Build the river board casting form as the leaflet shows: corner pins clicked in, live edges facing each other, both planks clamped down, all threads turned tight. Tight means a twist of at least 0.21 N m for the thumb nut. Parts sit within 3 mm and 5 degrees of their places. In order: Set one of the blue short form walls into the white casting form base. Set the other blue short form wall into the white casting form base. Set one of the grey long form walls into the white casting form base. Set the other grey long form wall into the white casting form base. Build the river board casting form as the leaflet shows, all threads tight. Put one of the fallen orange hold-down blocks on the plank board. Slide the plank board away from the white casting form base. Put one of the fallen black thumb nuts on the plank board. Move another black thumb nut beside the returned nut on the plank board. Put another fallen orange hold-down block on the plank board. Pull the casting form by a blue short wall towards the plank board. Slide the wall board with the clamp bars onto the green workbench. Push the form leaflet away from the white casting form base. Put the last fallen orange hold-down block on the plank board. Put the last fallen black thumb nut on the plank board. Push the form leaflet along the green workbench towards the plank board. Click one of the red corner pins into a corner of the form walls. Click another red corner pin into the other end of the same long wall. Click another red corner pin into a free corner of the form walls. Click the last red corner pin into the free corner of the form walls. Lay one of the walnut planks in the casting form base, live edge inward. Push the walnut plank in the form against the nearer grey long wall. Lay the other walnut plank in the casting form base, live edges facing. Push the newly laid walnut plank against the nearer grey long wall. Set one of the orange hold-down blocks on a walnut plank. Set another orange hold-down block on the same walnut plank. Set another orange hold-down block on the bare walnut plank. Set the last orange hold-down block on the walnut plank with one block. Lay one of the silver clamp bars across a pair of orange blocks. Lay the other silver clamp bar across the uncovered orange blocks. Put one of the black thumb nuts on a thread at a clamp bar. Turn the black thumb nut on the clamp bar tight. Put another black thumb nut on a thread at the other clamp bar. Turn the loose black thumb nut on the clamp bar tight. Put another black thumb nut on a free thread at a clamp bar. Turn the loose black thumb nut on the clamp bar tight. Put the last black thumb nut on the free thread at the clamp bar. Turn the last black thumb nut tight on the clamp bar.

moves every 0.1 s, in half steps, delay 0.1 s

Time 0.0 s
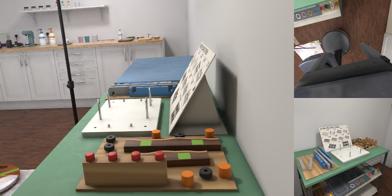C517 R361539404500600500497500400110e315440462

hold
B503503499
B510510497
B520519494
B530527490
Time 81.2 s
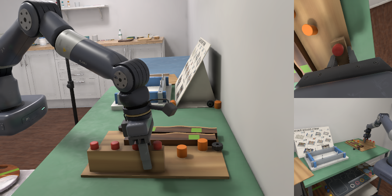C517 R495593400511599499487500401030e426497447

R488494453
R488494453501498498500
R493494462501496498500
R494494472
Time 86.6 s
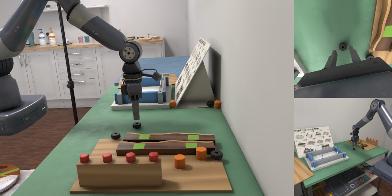C517 R486587476499600500509500400041e425471485

hold
hold
R497504501500504500500
R497510501500508500500
R497518501500514500500
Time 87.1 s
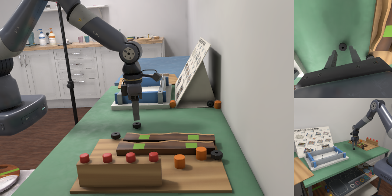C517 R486588476499600500508500400041e425471485

R498522499500516500500
R498522499500512500500
R498520499
R497518501
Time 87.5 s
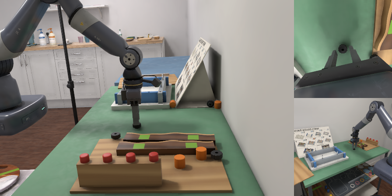C517 R486593476499600500498500400041e427474485

R497518501
R498512499
R498504499
R498500499
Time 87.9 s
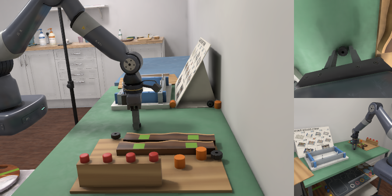C517 R486597476499600500498500400041e429476485

hold
hold
R498498499498502499460
hold
hold
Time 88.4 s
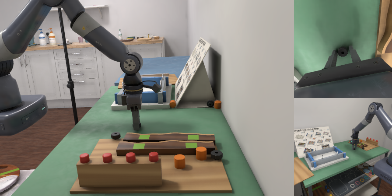C517 R486597476499600500497500400037e429476485

hold
R498496499
R498486499
R498472499
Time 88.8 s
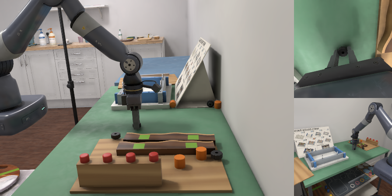C517 R486597476499600499497499400029e429476485

R492462489
R484456474502502501500
R473462448502508501500
R465474425500510500500
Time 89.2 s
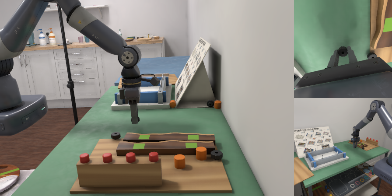C517 R484589473499600500497500400029e425471484

R456484412500512500500
R455490409500512500500
R452494405500512500500
R452492405498512499500
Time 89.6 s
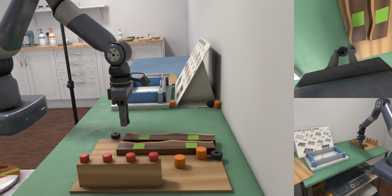C517 R476586455499600501488501401029e419467475

R454494411497512501500
R454498411499512502500
R459508418500512500500
R466516435500510500500
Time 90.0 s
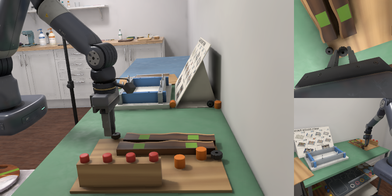C517 R466585435499600500479500402029e413466464

R478522459
R491520482
R497514494500502500500
hold
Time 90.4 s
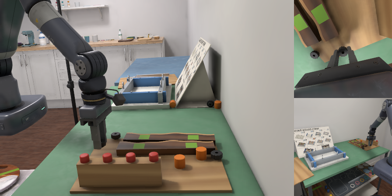C517 R461589425499600501475500403029e413469458

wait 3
R499500502
hold
R499500502
hold
R499498502
hold
